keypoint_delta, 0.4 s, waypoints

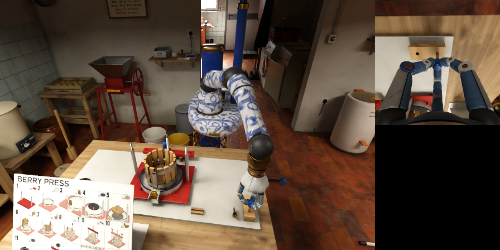R 213 647 510, 0 100 -1, -63 0 -78, 12, tips 0 -14 146, 11 6 146, -13 7 146. Base. Camera 1545, -2 52 86, 100 3 0

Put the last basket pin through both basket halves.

R493460503492499491506499508t500520489i476486482m525486483 B501500500
